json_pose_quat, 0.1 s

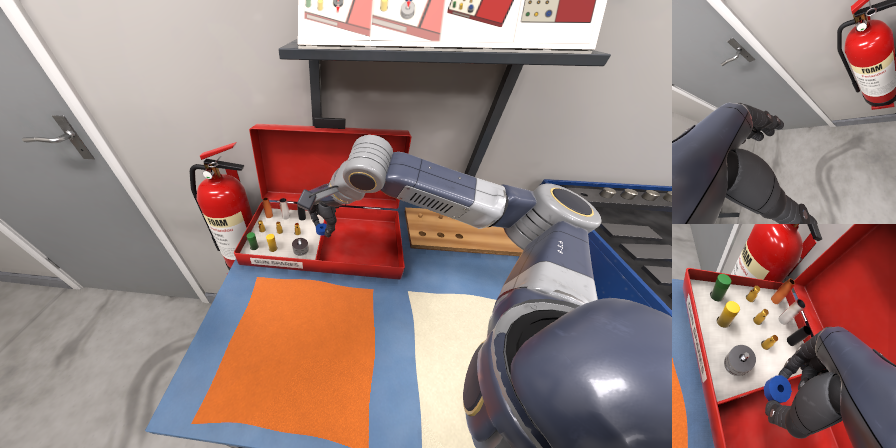R 514 -178 953, 0 0 -100, 97 26 0, 14, tips 15 26 124, 15 67 125, 6 44 66, -10 42 60, -22 40 54. L 495 320 1177, 0 0 -100, -100 0 0, 96, tips 15 12 123, 21 -106 124, 4 -106 125, -13 -107 122, -28 -104 102. Base. Head -24 42. Camera 110 -34 1352, 68 -30 -67, -41 -91 0
{"right": {"position": [0.514, -0.178, 0.953], "rotation": [0.001, 0.608, 0.794, -0.002], "gripper": 0.014, "thumb": [0.015, 0.026, 0.124], "index": [0.015, 0.067, 0.125], "middle": [0.006, 0.044, 0.066], "ring": [-0.010, 0.042, 0.060], "little": [-0.022, 0.040, 0.054]}, "left": {"position": [0.495, 0.320, 1.177], "rotation": [0.001, 0.707, -0.707, -0.001], "gripper": 0.096, "thumb": [0.015, 0.012, 0.123], "index": [0.021, -0.106, 0.124], "middle": [0.004, -0.106, 0.125], "ring": [-0.013, -0.107, 0.122], "little": [-0.028, -0.104, 0.102]}, "base": [0.000, 0.000, 0.000], "head": [-0.418, 0.734]}

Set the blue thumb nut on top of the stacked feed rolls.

{"right": {"position": [0.525, -0.152, 0.949], "rotation": [0.001, 0.608, 0.794, 0.000], "gripper": 0.000, "thumb": [0.016, 0.030, 0.123], "index": [0.015, 0.062, 0.124], "middle": [0.006, 0.044, 0.067], "little": [-0.021, 0.041, 0.054]}, "left": {"position": [0.495, 0.321, 1.177]}}
